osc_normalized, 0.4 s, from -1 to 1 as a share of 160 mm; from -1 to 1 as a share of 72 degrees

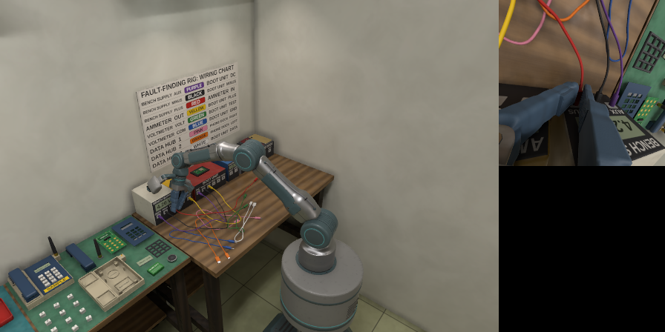R 694 213 55, -1 34 -94, 2 94 34, 8. Base. Camera -455 1008 1087, 56 -66 -51, -77 -64 -1

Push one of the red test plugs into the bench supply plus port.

[-0.039, -0.001, 0.002, -0.001, 0.006, -0.002, 0.92, 0.002, 0.001, 0.000]
